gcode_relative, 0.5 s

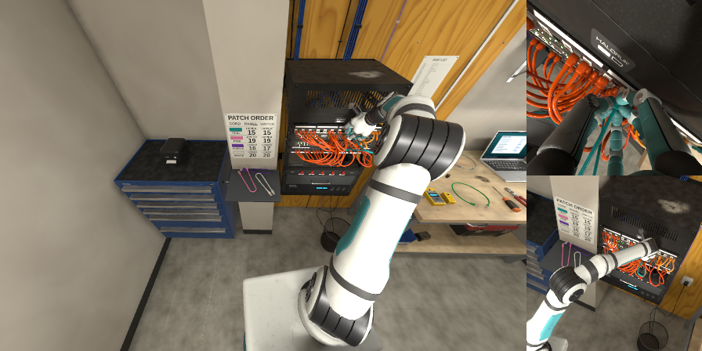R 688 -351 1331, 57 2 -82, -33 -91 -25, 8, tips 0 -8 146, 16 -3 146, 8 12 146, -4 13 143, -10 -3 143. Base. Camera 20 174 1813, 68 -10 -73, -15 -99 0

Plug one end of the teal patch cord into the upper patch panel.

G91 G1 X0.9 Y-1.1 Z1.9 A1.9 B-0.4 C0.0 S0.0
